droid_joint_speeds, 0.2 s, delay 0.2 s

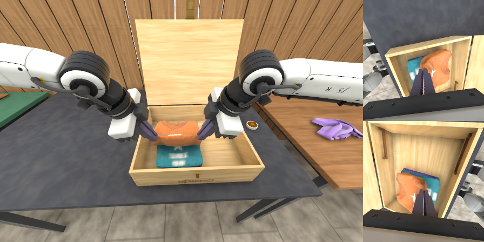R joints 103 40 -91 119 -90 74 -14, 436 -72 966, 26 25 -93, -96 -4 -28, 4. L joints 128 40 -119 123 -80 56 -12, 430 99 967, 28 -23 -93, 96 3 28, 5. Torso joints 313. Base. Head 0 42. Camera 154 0 1289, 74 0 -67, 0 -100 0

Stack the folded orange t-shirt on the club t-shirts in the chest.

[-0.17, 0.02, -0.10, 0.10, -0.10, -0.08, 0.10, 0.98, -0.13, -0.03, -0.14, 0.12, -0.16, -0.14, 0.16, 1.00, 0.001, 0.000, 0.000, 0.00, 0.00, 0.00]
